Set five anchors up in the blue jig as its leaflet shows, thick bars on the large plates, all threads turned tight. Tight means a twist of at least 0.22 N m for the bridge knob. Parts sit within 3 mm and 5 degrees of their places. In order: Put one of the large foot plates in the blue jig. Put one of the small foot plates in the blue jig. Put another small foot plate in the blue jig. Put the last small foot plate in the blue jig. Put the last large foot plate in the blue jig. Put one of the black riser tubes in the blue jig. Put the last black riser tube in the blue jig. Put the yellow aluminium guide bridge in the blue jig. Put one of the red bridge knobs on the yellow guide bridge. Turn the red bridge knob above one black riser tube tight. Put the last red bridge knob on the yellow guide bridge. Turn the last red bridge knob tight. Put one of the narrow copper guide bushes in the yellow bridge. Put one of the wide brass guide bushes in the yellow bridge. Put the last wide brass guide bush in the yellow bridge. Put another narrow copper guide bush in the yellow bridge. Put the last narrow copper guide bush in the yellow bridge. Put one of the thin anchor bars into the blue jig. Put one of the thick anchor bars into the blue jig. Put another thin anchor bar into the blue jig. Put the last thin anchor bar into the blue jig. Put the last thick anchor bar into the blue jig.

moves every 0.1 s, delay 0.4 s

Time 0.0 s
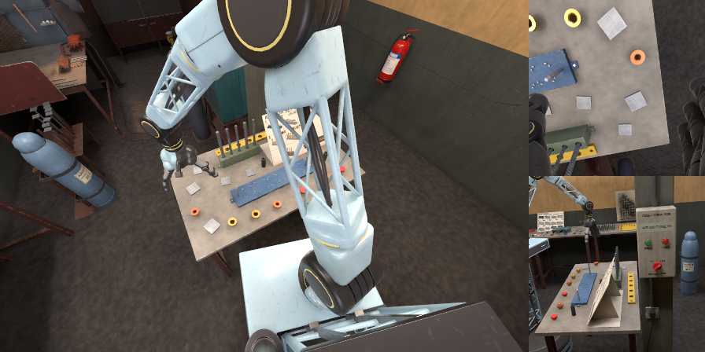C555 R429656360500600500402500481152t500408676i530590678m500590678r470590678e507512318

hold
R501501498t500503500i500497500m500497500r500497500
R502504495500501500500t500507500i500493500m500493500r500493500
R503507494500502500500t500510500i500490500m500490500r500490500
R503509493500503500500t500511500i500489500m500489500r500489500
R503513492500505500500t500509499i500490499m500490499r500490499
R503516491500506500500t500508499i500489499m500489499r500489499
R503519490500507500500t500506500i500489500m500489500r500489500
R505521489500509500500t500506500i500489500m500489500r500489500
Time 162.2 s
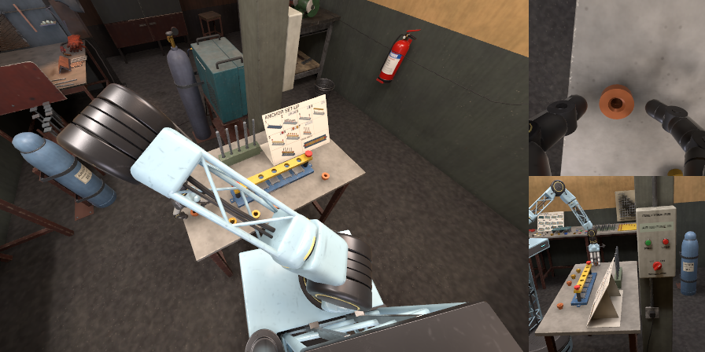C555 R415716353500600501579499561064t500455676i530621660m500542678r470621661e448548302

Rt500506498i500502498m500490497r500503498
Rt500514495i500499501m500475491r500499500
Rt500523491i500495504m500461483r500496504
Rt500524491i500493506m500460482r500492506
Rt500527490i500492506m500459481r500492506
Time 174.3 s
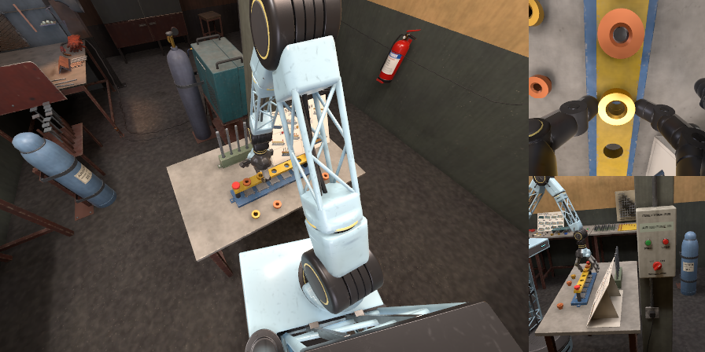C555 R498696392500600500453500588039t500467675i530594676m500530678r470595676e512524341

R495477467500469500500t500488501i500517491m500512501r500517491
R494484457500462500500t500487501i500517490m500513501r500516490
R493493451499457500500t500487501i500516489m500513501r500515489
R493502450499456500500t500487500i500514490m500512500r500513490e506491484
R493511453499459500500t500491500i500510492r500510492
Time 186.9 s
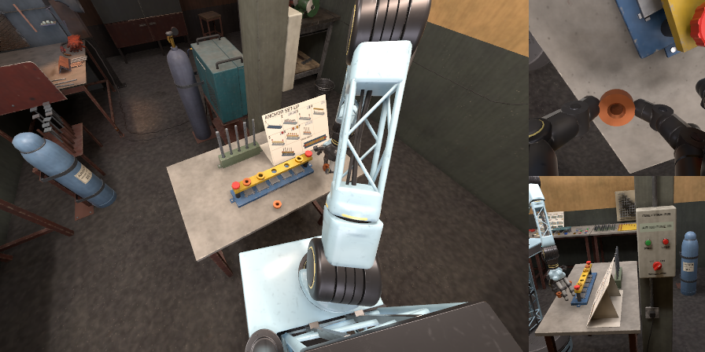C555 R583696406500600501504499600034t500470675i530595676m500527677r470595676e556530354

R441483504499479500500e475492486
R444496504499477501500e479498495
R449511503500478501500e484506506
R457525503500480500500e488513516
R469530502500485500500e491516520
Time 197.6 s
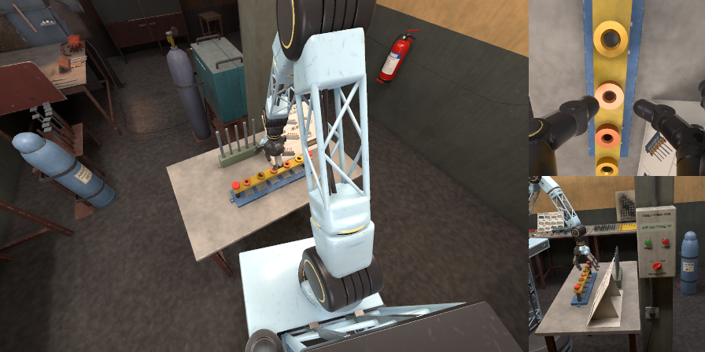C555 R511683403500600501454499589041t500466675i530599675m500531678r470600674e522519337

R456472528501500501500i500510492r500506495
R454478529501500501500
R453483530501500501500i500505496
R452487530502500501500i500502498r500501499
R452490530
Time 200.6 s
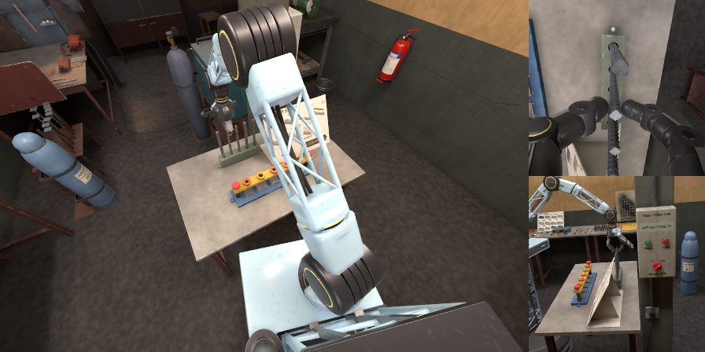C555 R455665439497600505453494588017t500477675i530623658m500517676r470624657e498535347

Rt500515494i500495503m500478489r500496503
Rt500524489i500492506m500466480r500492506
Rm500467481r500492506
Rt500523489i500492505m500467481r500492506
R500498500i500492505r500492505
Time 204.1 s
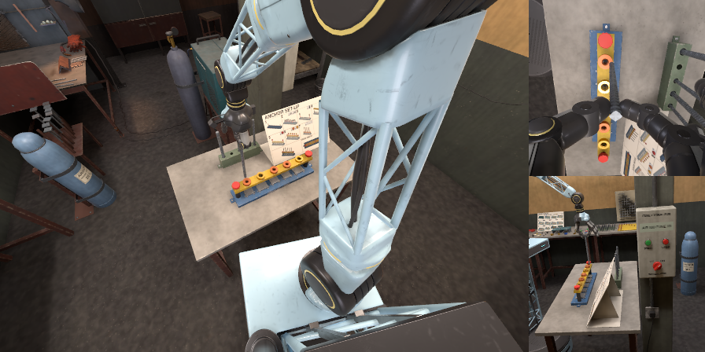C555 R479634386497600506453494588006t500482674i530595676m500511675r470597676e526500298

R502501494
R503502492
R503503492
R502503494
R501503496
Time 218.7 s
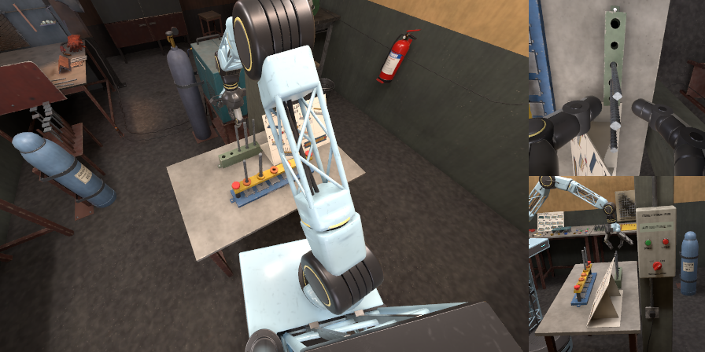C555 R466654445498600505453494588034t500470676i530622659m500528678r470625657e505531346

R500511499t500504500m500495500
R500520500t500504500m500495500
R500525501t500504500i500503497m500495500
R500522501t500504500m500495500
R500514501t500504500m500495500
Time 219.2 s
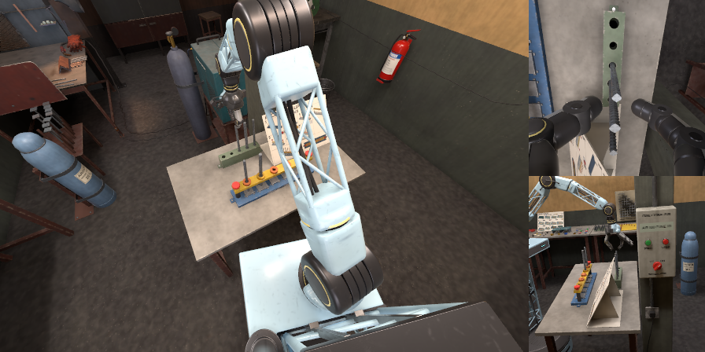C555 R466655445497600506453493588031t500471676i530622659m500526678r470625657e504531346

R500505500t500504501m500495500
Rt500504501m500495500
R500500500t500504500m500495500
Rt500506500m500494500
Rt500506500m500494500
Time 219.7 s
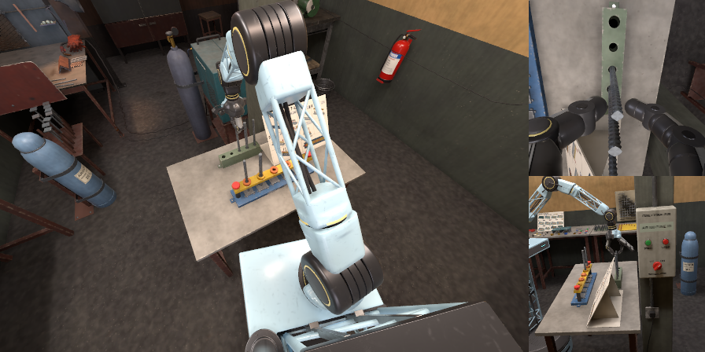C555 R466665445497600506453494588018t500477675i530621660m500519678r470625657e503535350

Rt500505498i500503497m500492497r500499501
Rt500514493i500500499m500477488r500494505
Rt500523488i500496503m500463478r500493506
R500498500t500526486i500494505m500461475r500492506
R500488500t500526487i500494504m500461476r500492506
R500476500i500496503r500492506
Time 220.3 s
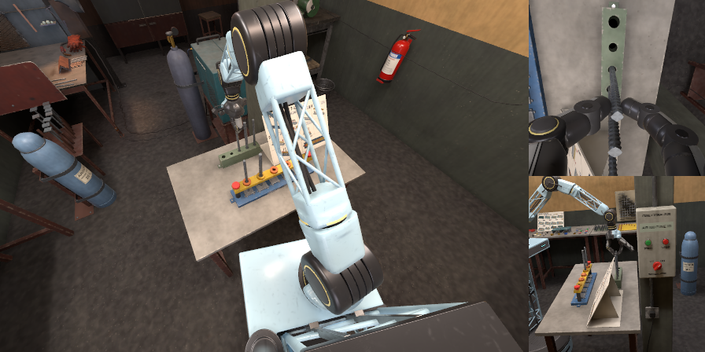C555 R466665445497600506453493588010t500482677i530621660m500515679r470625657e503535350

R500464500i500496502r500492505
R501459499i500494504r500492505
R505463497i500496503r500492505
R510470493i500494503r500492505e506486485
R520474483i500497502r500492505
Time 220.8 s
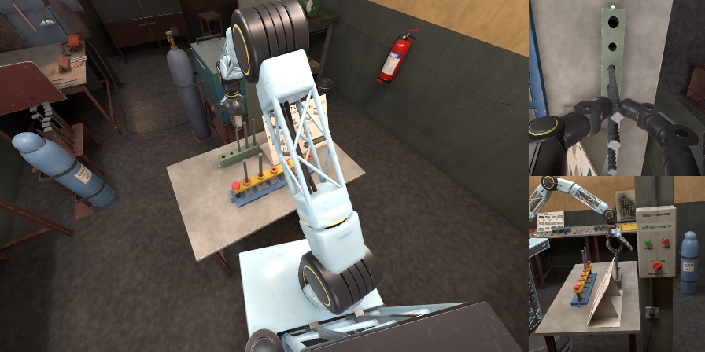C555 R466663445497600506453493588006t500483675i530612668m500513678r470615665e504533348

R530474473i500499500r500492504
R539473468i500497501
R543474466i500498501
R543477464i500496502r500497501
R544479463i500495502
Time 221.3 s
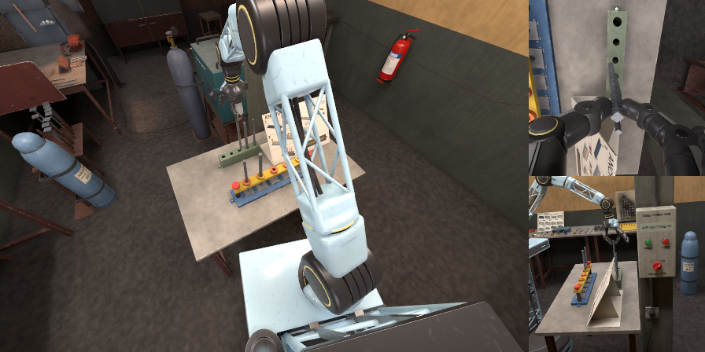C555 R471643441497600506453493588006t500483675i530604673m500513678r470602673e508524339

R545482462i500497502
R545488462i500497501
R541498465i500497501
R535507470i500499500
R524513480i500498501
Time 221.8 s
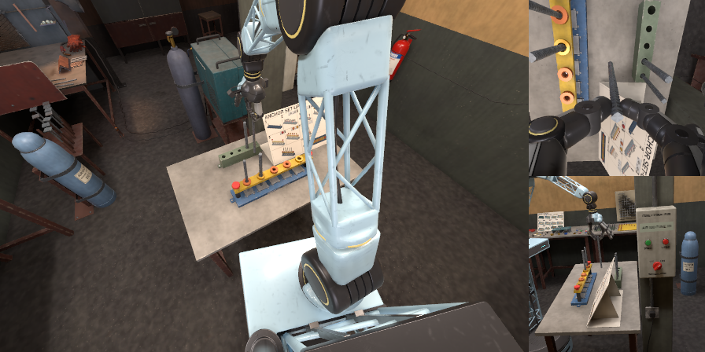C555 R490632425496600507453492588006t500483675i530601674m500513678r470595676e523508319

R513515490
R505510496499500499500
R502503499
hold
hold
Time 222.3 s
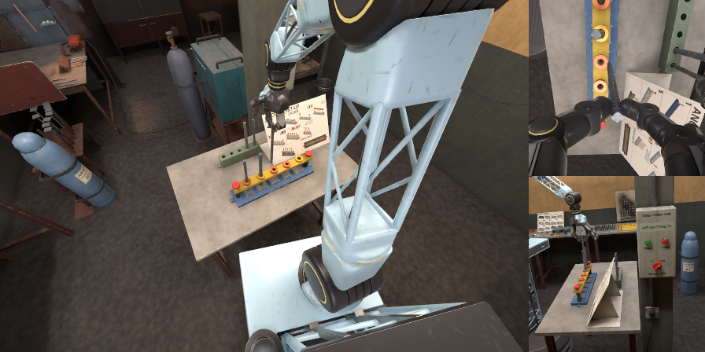C555 R512631406496600506453493588006t500483675i530597676m500513678r470594676e532501305

R500500498
R500501496
R501502494
R502503493
R502504494
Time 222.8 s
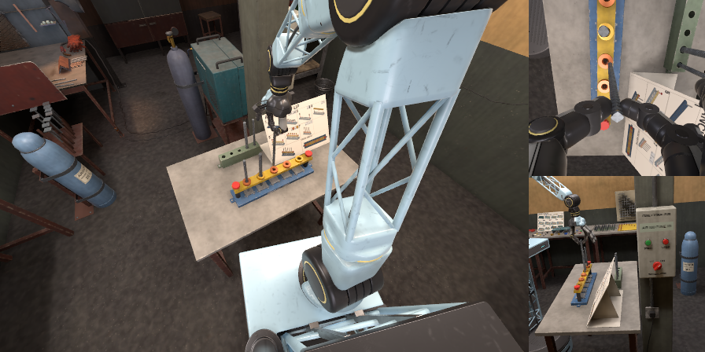C555 R513633405497600506453494588006t500483675i530595676m500513678r470594676e532502306

R501504496
R500504498
R500504499
R500504500
R501505500
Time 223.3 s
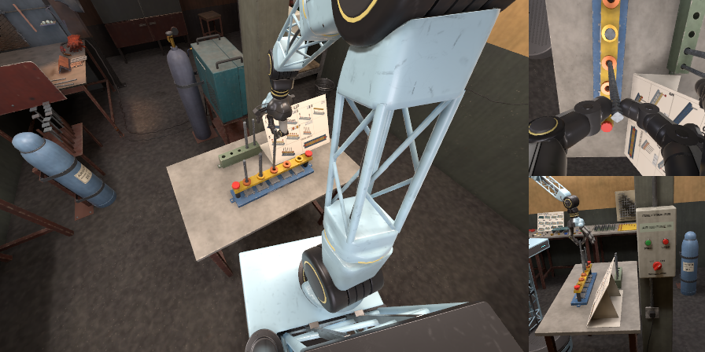C555 R514635402497600506453494588006t500483675i530595676m500513678r470594676e533501304

hold
R500501500
hold
hold
hold
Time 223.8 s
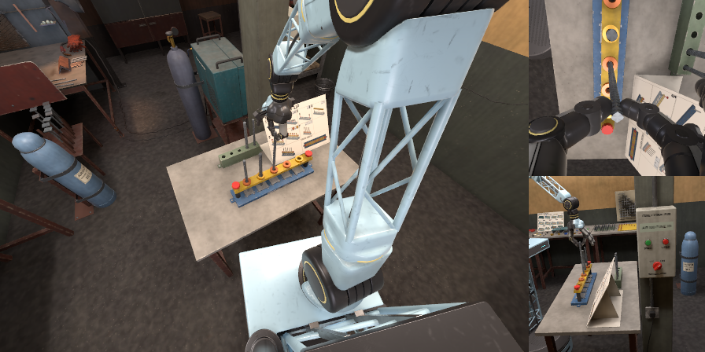C555 R514638401497600505453494588006t500483675i530595676m500513678r470594676e532502305

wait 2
R501504499
R501511498
R500520498
R500527499501500500500
R500531499
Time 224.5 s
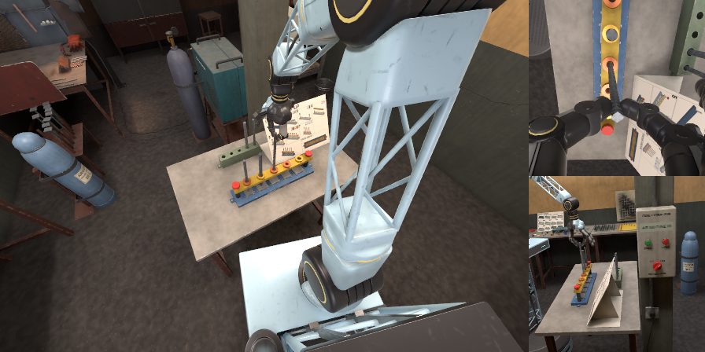C555 R514638401497600506453494588006t500483675i530595676m500513678r470594676e532502306

R500531499
R500525499500500501500
R500518499
R501511500
R500507500
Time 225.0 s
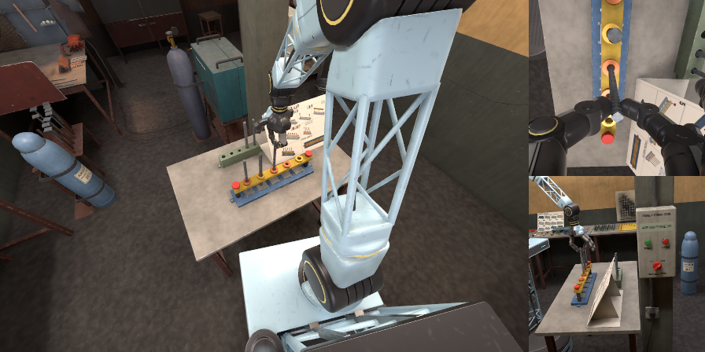C555 R514650401497600506453493588006t500483675i530595676m500513678r470594676e530504312

R500503500
hold
hold
hold
R500499500
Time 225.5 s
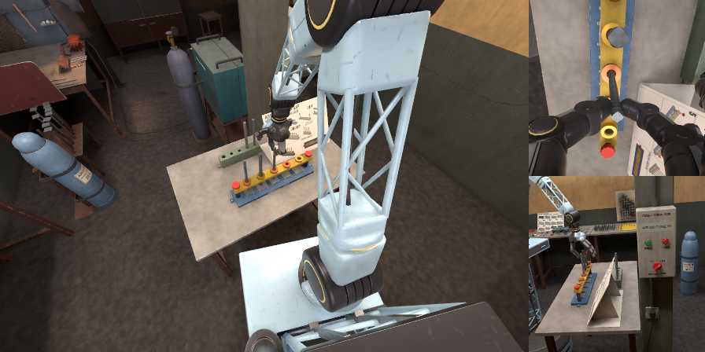C555 R514660401497600506453493588006t500483675i530595676m500513678r470594676e529507318

Rt500524488m500462477
Rt500512495m500480491
Rt500499500m500499500
R500498500m500501500
hold
Rt500500499m500500499
Rt500499499m500500499
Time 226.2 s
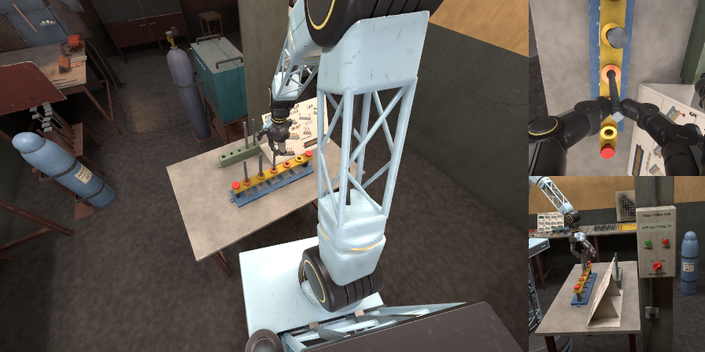C555 R514660401497600506453493588007t500483675i530595676m500513678r470594676e529507318

R500494500t500495499i500504498m500505499r500504498
R500484500t500490500i500516491m500511499r500515492
R499476502t500488501i500520488m500513500r500517491
R497472506t500492501i500520487m500509501r500516490
R492474519t500497501i500515489m500504501r500515490
R485479532i500511492r500513491
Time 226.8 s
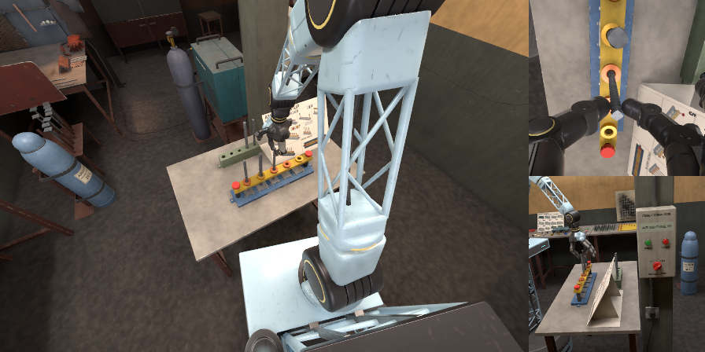C555 R514659401496600506453493588013t500480675i530595676m500516678r470595676e529507317

R479486544r500510493e484512525
R476491551i500504497r500505496
R475495553
R475498553500500500500
R475502553
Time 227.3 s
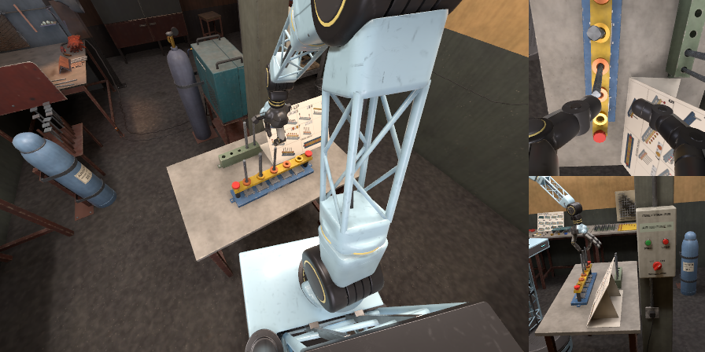C555 R511646409496600506453493588035t500470676i530621660m500528678r470620661e529505315

R475507553r500501499
R477513548
R481520541
R486522529i500501499r500502498
R492520516
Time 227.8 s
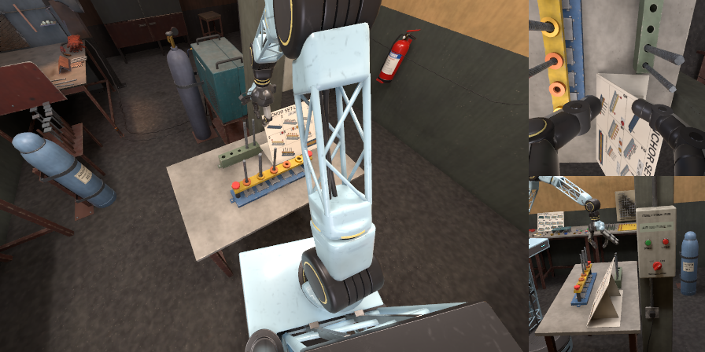C555 R498643437497600505453494588034t500470676i530624658m500528678r470624658e520518335

R497513506
R500505502
hold
R500500500500500500500i500502498
R500500499
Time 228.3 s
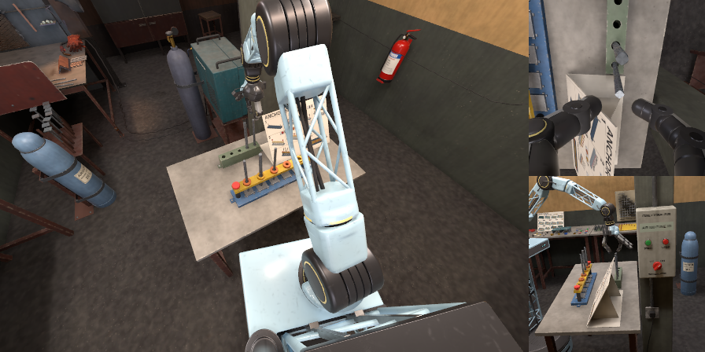C555 R489653456497600505453495588034t500470676i530624658m500528678r470623659e513533351

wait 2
R500504500t500503500i500502498m500497500r500502498
R500511500t500506500m500494500
R500520501
R500525501t500506500m500494500
R500522501t500506500m500494500
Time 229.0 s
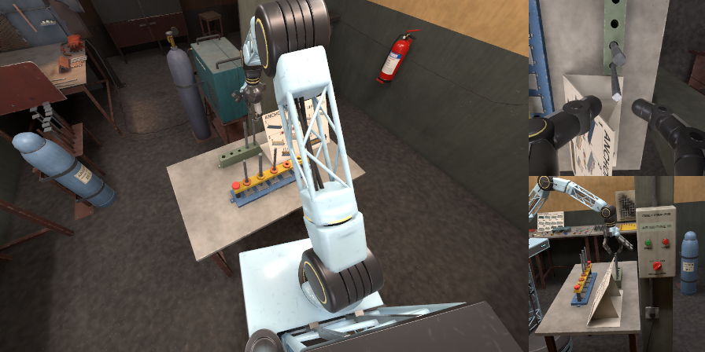C555 R488654456497600505453494588034t500470676i530623659m500528678r470623659e513533352

R499514501t500506500m500494500
R500505500t500506500m500494500
Rt500506500m500494500
Rt500506500m500494500
R500500500t500505498i500502498m500492497r500502498
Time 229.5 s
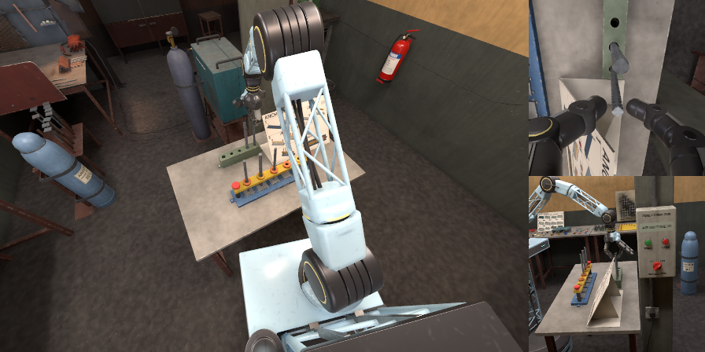C555 R488664457497600505453494588020t500477676i530622659m500520678r470622659e512537356

Rt500514493i500499501m500477488r500499501
Rt500523487i500495504m500463478r500496504
Rt500526486i500492506m500461476r500492506
Rt500526487i500491507m500461477r500491507
Ri500492506r500492506
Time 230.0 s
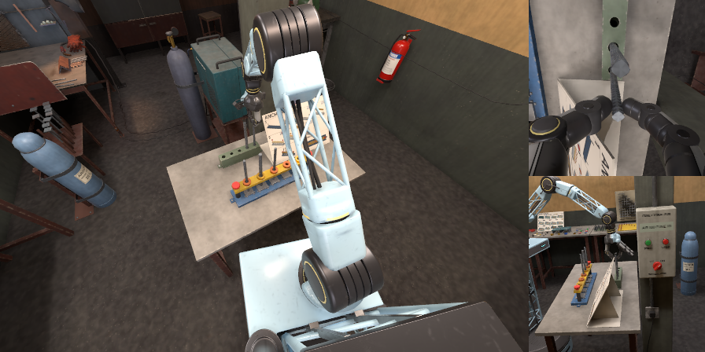C555 R488665457497600505453494588009t500483676i530622660m500515679r470622660e512538356

Ri500492505r500492505
Ri500494504r500494504
R500498500i500495503r500495503
Ri500494503r500494503
hold
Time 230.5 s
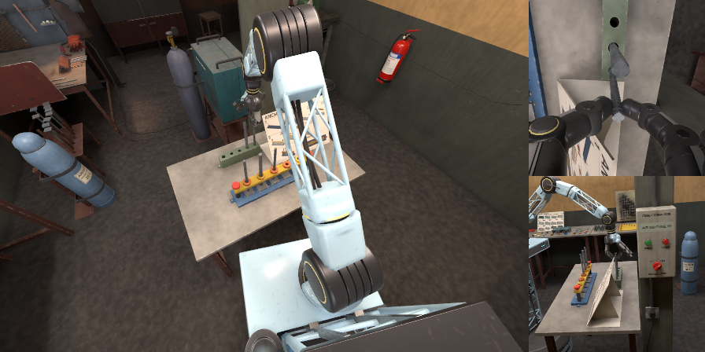C555 R488666457497600505453494588006t500484675i530611668m500514678r470611668e512538356

hold
R501488499i500495502r500495502
R501475499i500495502r500495503
R501464499i500495502r500494502
R501460499
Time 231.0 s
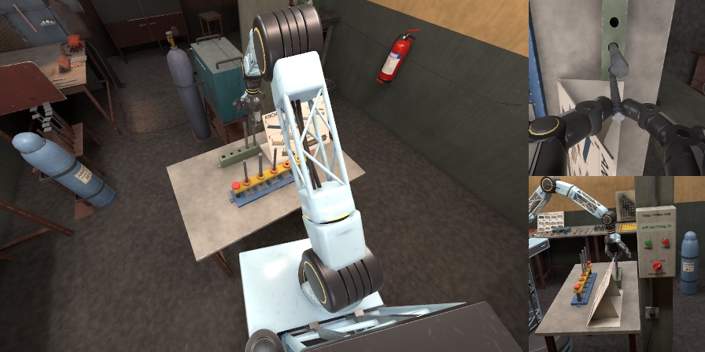C555 R488665457497600505453494588006t500484675i530602673m500514678r470602673e512538356

R503464497
R508469492
R518473483
R528474473
R535474465
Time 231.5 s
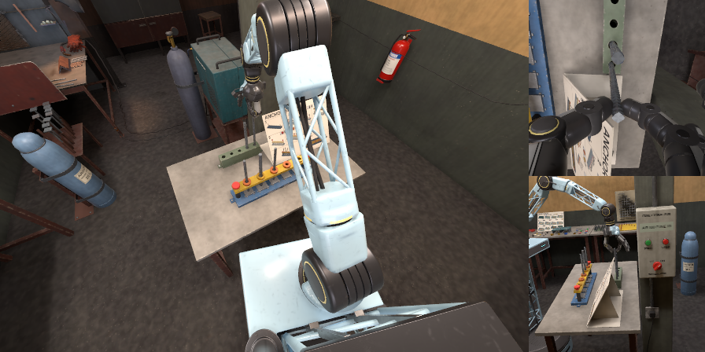C555 R488650456497600506453493588006t500484675i530596675m500514678r470595676e514533352

R537474462
R538476461
R540479460
R541482459
R541487459
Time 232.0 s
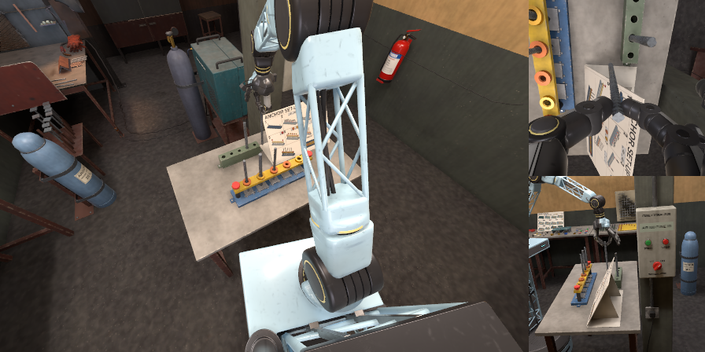C555 R501636443497600506453493588006t500484675i530596675m500514678r470595676e521520339

R537497463
R532507468
R521514479
R511515488
R504510496
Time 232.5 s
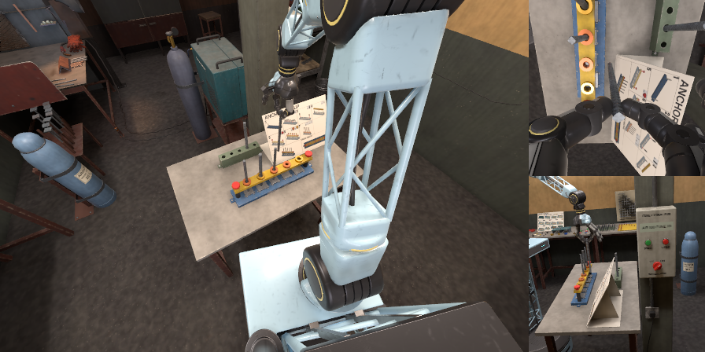C555 R523627422496600506453493588006t500484675i530596676m500514678r470595676e533506317

R501503499
hold
hold
R500500498
R501501496
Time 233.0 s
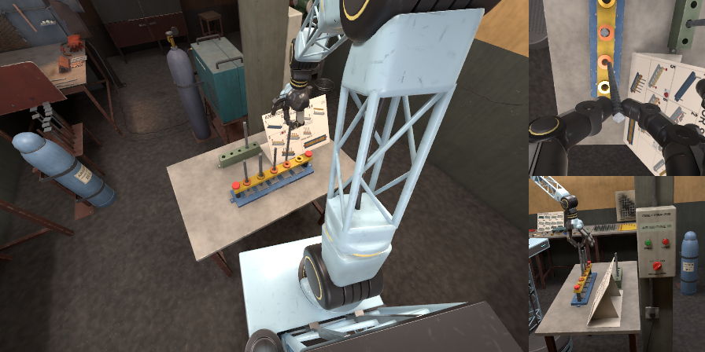C555 R531634413497600505453494588006t500484675i530596676m500514678r470595676e536503312

R502502493
R502502492
R501503494
R501504496
R500505497
